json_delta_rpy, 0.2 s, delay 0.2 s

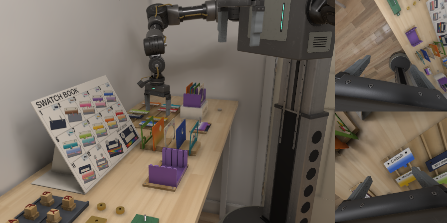R 489 -258 84, 0 0 -100, 41 -91 0, 110. L 551 350 440, 0 0 -100, 0 -100 0, 110. Base. Camera 1027 947 494, -42 -86 -30, -90 44 0

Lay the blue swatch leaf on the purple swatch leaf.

{"right": {"position": {"x": 10.1, "y": -4.9, "z": -12.3}, "rotation": {"roll": 0.0, "pitch": 0.2, "yaw": 6.9}}}
